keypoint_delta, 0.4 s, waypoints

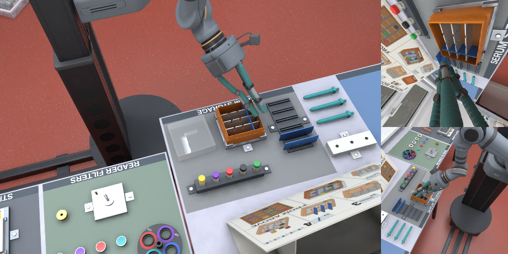R 130 833 589, 54 66 -51, -49 75 44, 14. Camera 924, -5 84 54, 100 6 0

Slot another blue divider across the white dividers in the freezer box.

R502502435550500589540500569
